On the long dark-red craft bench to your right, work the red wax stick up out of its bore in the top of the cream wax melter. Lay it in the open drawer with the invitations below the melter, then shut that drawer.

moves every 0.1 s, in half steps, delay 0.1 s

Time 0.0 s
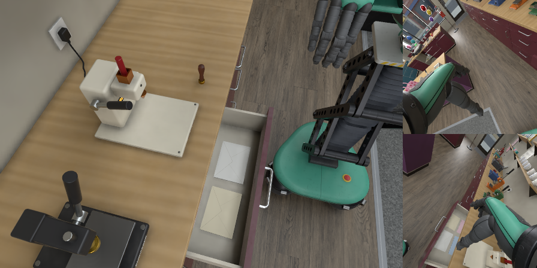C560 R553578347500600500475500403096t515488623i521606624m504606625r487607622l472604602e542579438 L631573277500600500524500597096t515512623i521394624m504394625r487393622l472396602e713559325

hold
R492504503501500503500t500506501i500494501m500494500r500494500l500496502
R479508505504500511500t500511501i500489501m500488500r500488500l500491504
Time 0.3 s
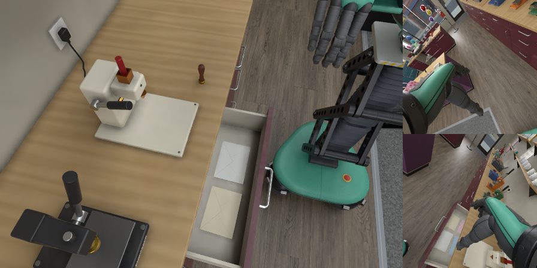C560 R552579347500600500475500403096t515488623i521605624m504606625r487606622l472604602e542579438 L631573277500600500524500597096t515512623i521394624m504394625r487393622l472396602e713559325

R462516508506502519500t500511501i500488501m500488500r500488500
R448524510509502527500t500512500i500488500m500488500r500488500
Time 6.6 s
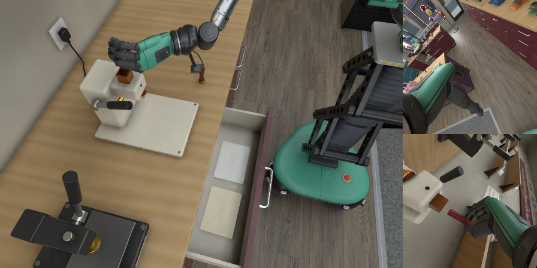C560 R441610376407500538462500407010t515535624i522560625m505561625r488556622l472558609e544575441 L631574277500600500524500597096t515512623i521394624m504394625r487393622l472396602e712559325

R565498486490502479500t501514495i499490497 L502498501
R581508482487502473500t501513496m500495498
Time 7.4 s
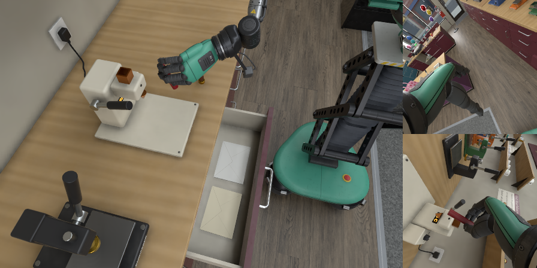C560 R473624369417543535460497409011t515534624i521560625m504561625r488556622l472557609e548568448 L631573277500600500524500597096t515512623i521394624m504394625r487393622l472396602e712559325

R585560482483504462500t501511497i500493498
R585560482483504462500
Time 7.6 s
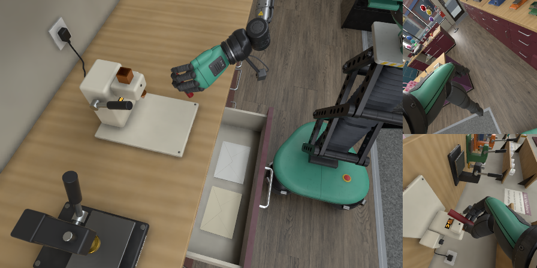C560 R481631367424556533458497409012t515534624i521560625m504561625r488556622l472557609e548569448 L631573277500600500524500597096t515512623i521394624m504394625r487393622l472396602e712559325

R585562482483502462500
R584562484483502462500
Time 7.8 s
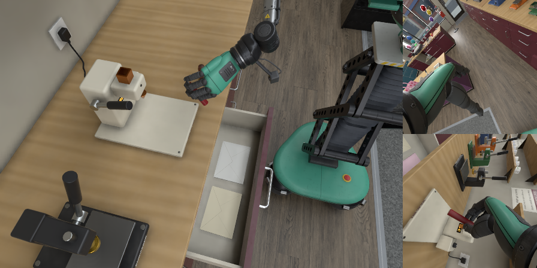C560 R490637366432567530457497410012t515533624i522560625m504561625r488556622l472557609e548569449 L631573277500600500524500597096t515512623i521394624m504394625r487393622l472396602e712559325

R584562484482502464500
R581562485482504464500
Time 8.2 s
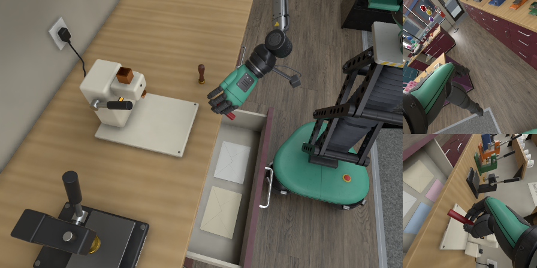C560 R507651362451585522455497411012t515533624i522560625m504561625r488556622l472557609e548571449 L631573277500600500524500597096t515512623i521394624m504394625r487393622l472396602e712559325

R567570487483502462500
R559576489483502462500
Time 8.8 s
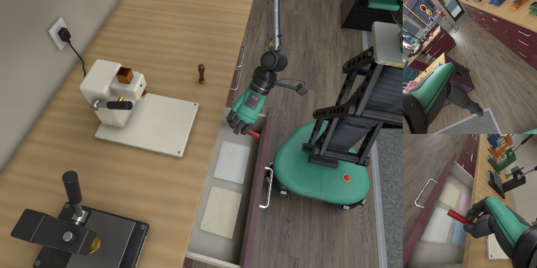C560 R525676358487599506452499412012t515533624i522560625m504561625r488556622l472557609e545577445 L631573277500600500524500597096t515512623i521394624m504394625r487393622l472396602e712559325

R498612504487502473500
R498612504493502483500
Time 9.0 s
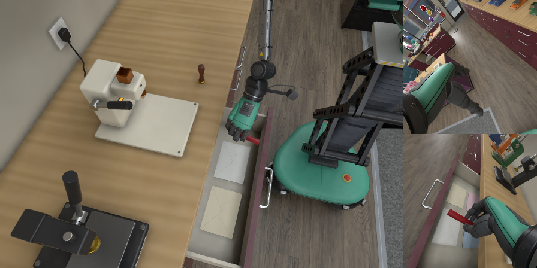C560 R525688358500600500451500413012t515533624i522560625m504561625r488556622l472558609e543581442 L631573277500600500524500597096t515512623i521394624m504394625r487393622l472396602e712559325

R499608502
R500606500499500497500
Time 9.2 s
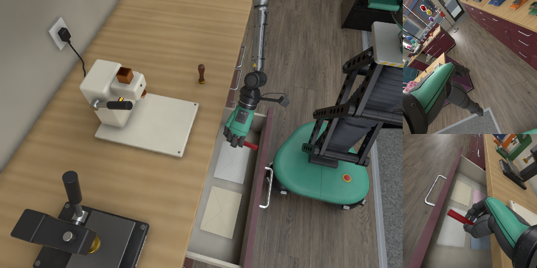C560 R525699358505600498451501413012t515533624i522560625m504561625r488556622l472558609e542587438 L631573277500600500524500597096t515512623i521394624m504394625r487393622l472396602e712559325

R502604501
R502600501
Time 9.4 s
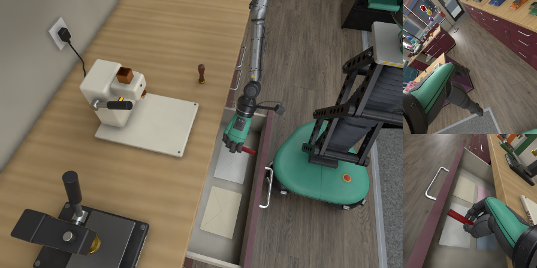C560 R525710358505600498451501413012t515533624i522560625m504561625r488556622l472558609e541593433 L631573277500600500524500597096t515512623i521394624m504394625r487393622l472396602e712559325

R502586501
R500566500
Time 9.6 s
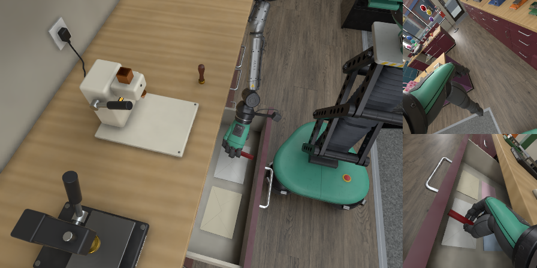C560 R525720358505600498451501413012t515533624i522560625m504561625r488556622l472558609e541600428 L631573277500600500524500597096t515512623i521394624m504394625r487393622l472396602e712559325

R499544502e507532477
R499528502e504520482
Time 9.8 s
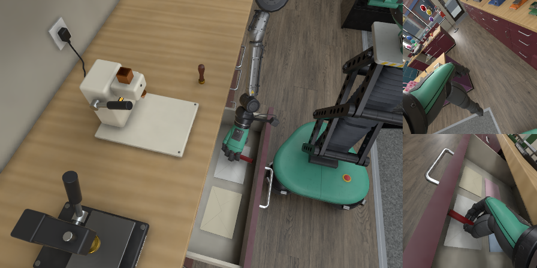C560 R525726358505600498451500413012t515533624i522560625m504561625r488556622l472558609e541606425 L631573277500600500524500597096t515512623i521394624m504394625r487393622l472396602e712559325

R499512497e503510490
hold
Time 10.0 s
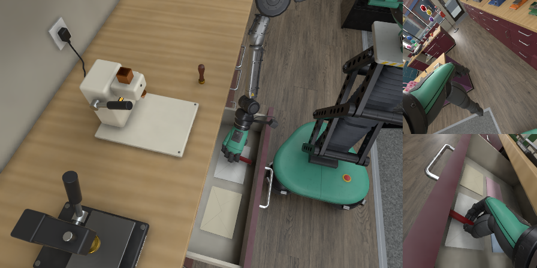C560 R525729358505600497451500413012t515533624i522560625m504561625r488556622l472557609e542608423 L631573277500600500524500597096t515512623i521394624m504394625r487393622l472396602e712559325

hold
hold
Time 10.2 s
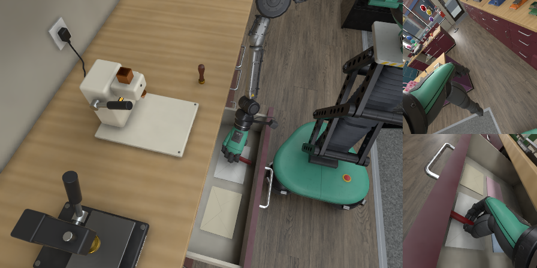C560 R525729358505600497451500413012t515533624i522560625m504561625r488556622l472557609e542609422 L631573277500600500524500597096t515512623i521394624m504394625r487393622l472396602e712559325

R500502500t501508498i499494498m500498500
Rt500503499i500498499m500499500
R502504501t500499500i500501500m500501500r500501500l500501500
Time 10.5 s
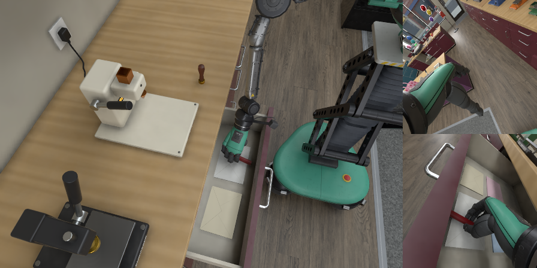C560 R525729358505600497451500413012t515533624i521560625m504561625r488556622l472557609e542609422 L631573277500600500524500597096t515512623i521394624m504394625r487393622l472396602e712559325

Rt500499500i500502500r500502500l500502500
R500502500t500499500i500502500m500502500r500503500l500503500
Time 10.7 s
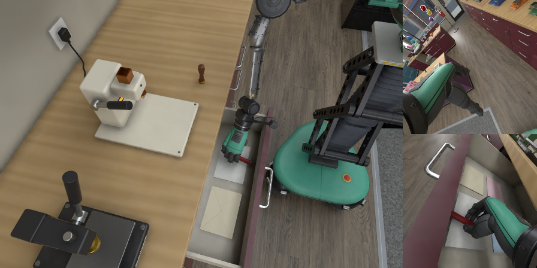C560 R525729358505600497451500413014t515531624i522561625m504561625r488556622l472558609e542609422 L631573277500600500524500597096t515512623i521394624m504394625r487393622l472396602e712559325

Rt500498500i500503500m500503500r500503500l500503500
Rt500495500i500506500m500506500r500507500l500507500
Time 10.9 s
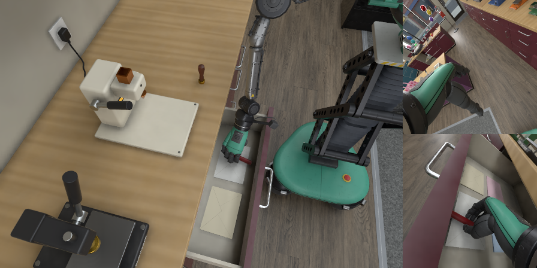C560 R525729358505600497451500413016t515531624i521562625m504562625r488558622l472560609e542609422 L631573277500600500524500597096t515512623i521394624m504394625r487393622l472396602e712559325

Rt500493500i500507500m500506500r500509500l500511500
R502494501t500495500r500509500l501508500
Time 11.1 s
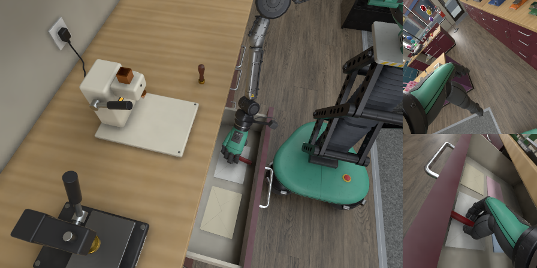C560 R525729358505600497451500413022t515528624i521565625m504566625r488562622l472564610e542609422 L631573277500600500524500597096t515512623i521394624m504394625r487393622l472396602e712559325

R503482499t500498500r500506500l500506500
R504464496
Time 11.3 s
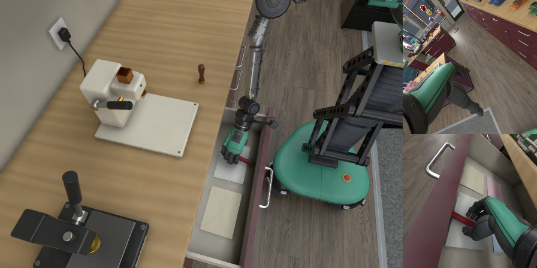C560 R525729358505600497451500413029t515525624i521569625m504569625r488568622l473570610e542609422 L631573277500600500524500597096t515512623i521394624m504394625r487393622l472396602e712559325

R505444494
R510426494499502502500
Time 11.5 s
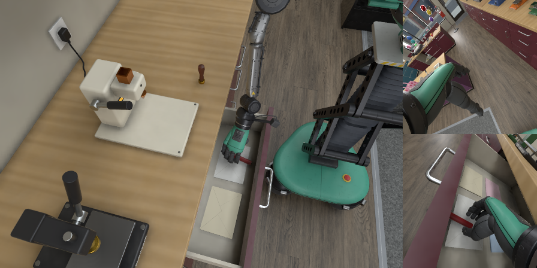C560 R526725357505600497451500413029t515525624i521569625m504569625r488569622l472571610e542606423 L631573277500600500524500597096t515512623i521394624m504394625r487393622l472396602e712559325

R513412496500502504500
R517402497499504506500
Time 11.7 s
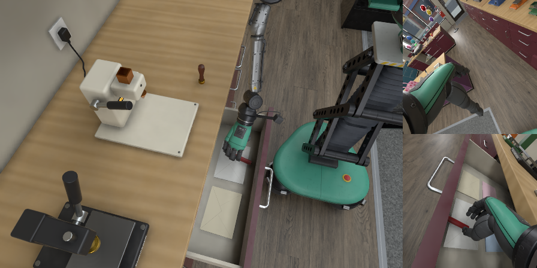C560 R527717357504600497450499413029t515525624i521569625m504569625r488569622l472572610e541601426 L631573277500600500524500597096t515512623i521394624m504394625r487393622l472396602e712559325

R517392497501504507500
R528394498501508512500
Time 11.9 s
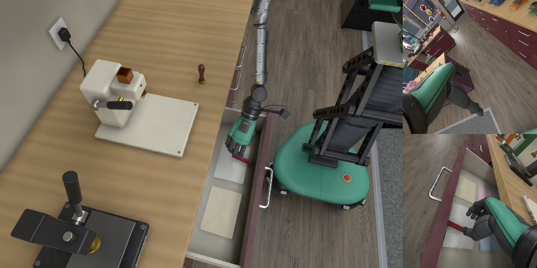C560 R528707357501600497449498414029t515525624i521569625m504569625r488569622l472572610e540595431 L631573277500600500524500597096t515512623i521394624m504394625r487393622l472396602e712559325

R548400497501510516500
R573426497502514523500
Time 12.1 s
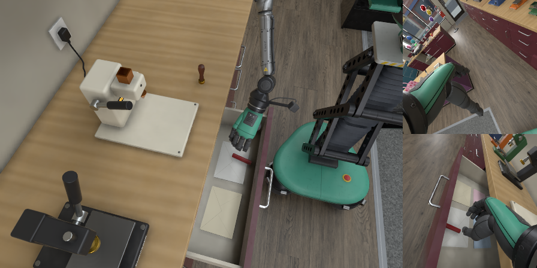C560 R531696357497600498447496416029t515525624i521569625m504569625r488569622l472572610e541590437 L631573277500600500524500597096t515512623i521394624m504394625r487393622l472396602e712559325

R591454497502518528500
R605480497502520532500
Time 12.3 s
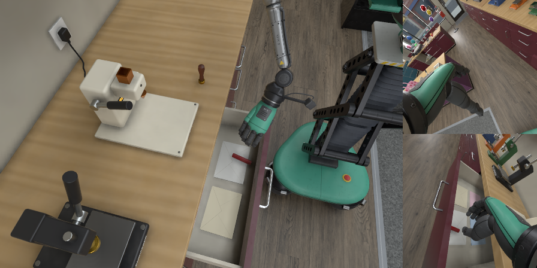C560 R539689357488599499443492418029t515525624i521569625m504569625r488569622l472572610e542587440 L631573277500600500524500597096t515512623i521394624m504394625r487393622l472396602e712559325

R606496497501522534500
R601510495501522534500
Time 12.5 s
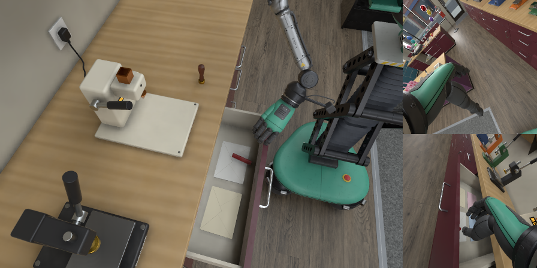C560 R549687357477597500438486423029t515525624i521569625m504569625r488569622l472572610e541590436 L631573277500600500524500597096t515512623i521394624m504394625r487393622l472396602e712559325

R589524496501522534500
R571546497501520534500e526610381
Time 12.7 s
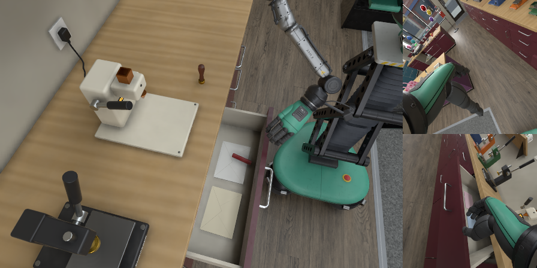C560 R558688357467594503434479428029t515525624i521569625m504569625r488569622l472572610e540598427 L631573277500600500524500597096t515512623i521394624m504394625r487393622l472396602e712559325

R551568496501520534500e543608387
R531590496501520534500e558606402
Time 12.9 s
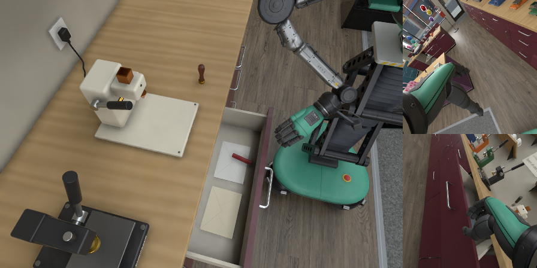C560 R564694357456590506432471432029t515525624i521569625m504569625r488569622l472572610e542609415 L631573277500600500524500597096t515512623i521394624m504394625r487393622l472396602e712559325

R517606497499522533500e573606422
R505606498501520530500e578596443
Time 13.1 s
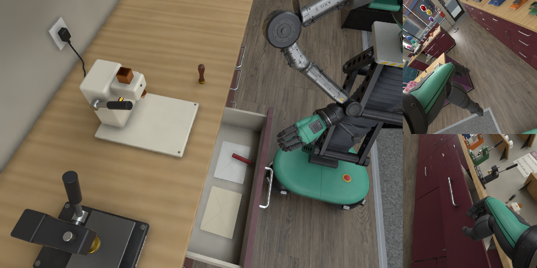C560 R566703356447584510431464437029t515525624i521569625m504569625r488569622l472572610e548620405 L631573277500600500524500597096t515512623i521394624m504394625r487393622l472396602e712559325

R497594501501516525500e571576462
R487568503500510518500
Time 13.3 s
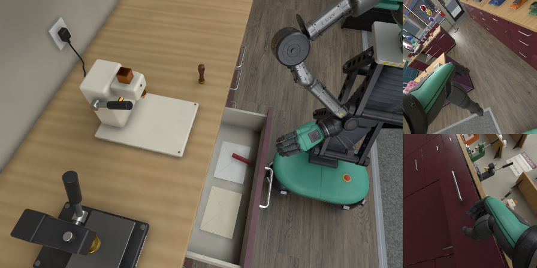C560 R566713356439578514431457442029t515525624i521569625m504569625r488569622l472572610e556630399 L631573277500600500524500597096t515512623i521394624m504394625r487393622l472396602e712559325

R478542504
R478518504499502502500
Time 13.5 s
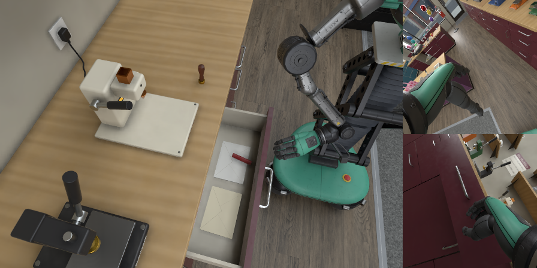C560 R565720357435574516432453444029t515525624i521569625m504569625r488569622l472572610e562636396 L631573277500600500524500597096t515512623i521394624m504394625r487393622l472396602e712559325

R487506503
hold
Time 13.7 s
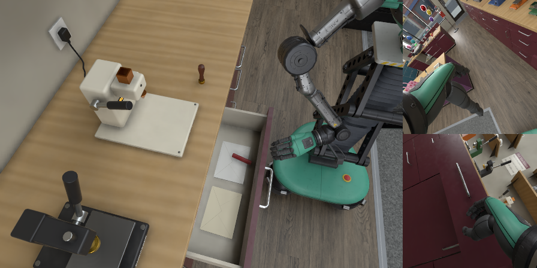C560 R563721357435574517431453445029t515525624i521569625m504569625r488569622l472572610e562636397 L631573277500600500524500597096t515512623i521394624m504394625r487393622l472396602e712559325

hold
R500498500
hold
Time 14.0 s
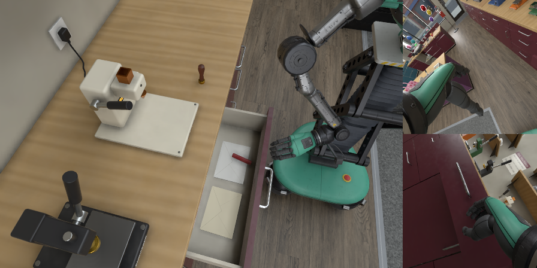C560 R563721357435575517431453445029t515525624i521569625m504569625r488569622l472572610e562636397 L631573277500600500524500597096t515512623i521394624m504394625r487393622l472396602e712559325

hold
R487500503
R475500505
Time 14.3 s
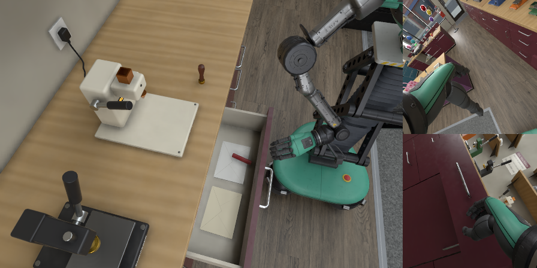C560 R562721357435575516431453445029t515525624i521569625m504569625r488569622l472572610e562636397 L631573277500600500524500597096t515512623i521394624m504394625r487393622l472396602e712559325

R464500509
R461500512
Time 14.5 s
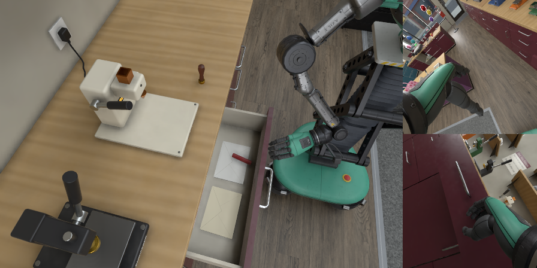C560 R560721358435574517431453445029t515525624i521569625m504569625r488569622l472572610e561636398 L631573277500600500524500597096t515512623i521394624m504394625r487393622l472396602e712559325

R445500517
R429500520
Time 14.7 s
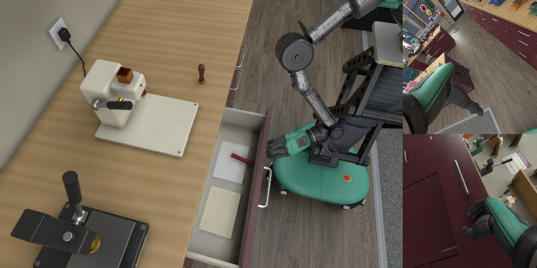C560 R557721359435574516432453445029t515525624i521569625m504569625r488568622l473570609e559634399 L631573277500600500524500597096t515512623i521394624m504394625r487393622l472396602e712559325

R417502523l499502500e469468522
R411502525r499502500
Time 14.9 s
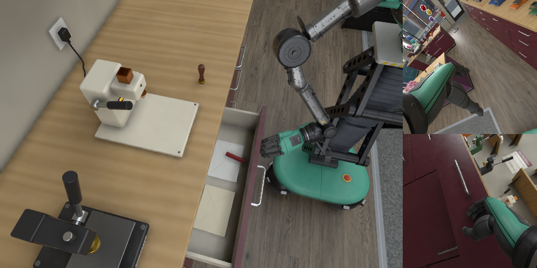C560 R551721360435574516432453445029t515525624i521569625m504569625r488568621l473570609e557632401 L632573277500600500524500597096t515512623i521394624m504394625r487393622l472396602e712559325

R407502525
R407500525l498502500 L500500500
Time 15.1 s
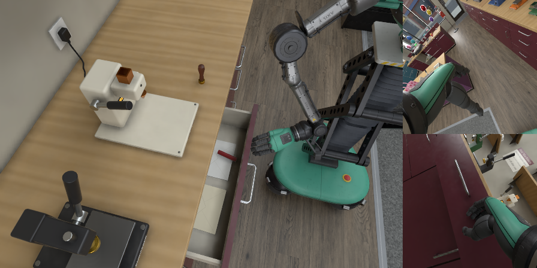C560 R543721362435574516432453445029t515525624i521569625m504569625r488568621l473571609e554629403 L631573277500600500524500597096t515512623i521394624m504394625r487393622l472396602e712559325

R407500525
R411500525r500502501
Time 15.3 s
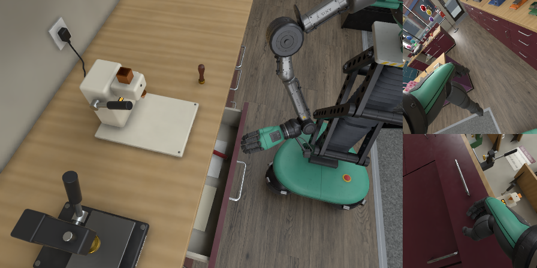C560 R534721365435574516432452445029t515525624i521569625m504569625r487569621l473571609e551626406 L631573277500600500524500597096t515512623i521394624m504394625r487393622l472396602e712559325

R417500523
R428500520e487480512
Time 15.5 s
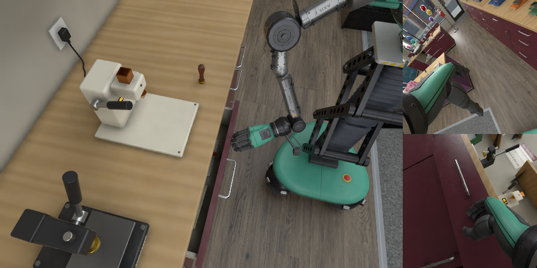C560 R525721367435574516432452445029t515525624i521569625m504569625r487569621l473571609e549624409 L631573277500600500524500597096t515512623i521394624m504394625r487393622l472396602e713559325

R440500517
R453500512
